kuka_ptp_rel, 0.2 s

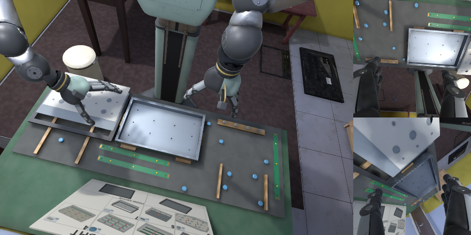R joints 77 56 -80 105 -70 23 -9, 473 -157 981, -16 58 -80, -83 37 42, 126, tips 0 -75 145, 23 74 147, 0 74 147, -23 74 147. L joints 137 40 -123 123 -71 29 -102, 443 200 1114, 0 0 -100, 0 -100 0, 126, tips 0 76 145, 23 -74 147, 0 -74 147, -23 -74 147. Torso joints 770. Base. Camera 791 114 1608, -48 -1 -88, -21 97 11

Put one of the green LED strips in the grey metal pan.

R: PTP_REL {A1 7.16, A2 -4.32, A3 -8.29, A4 -0.94, A5 0.71, A6 -0.65, A7 -2.33}
L: PTP_REL {A1 0.05, A2 0.00, A3 0.01, A4 -0.03, A5 -0.03, A6 0.07, A7 -0.04}
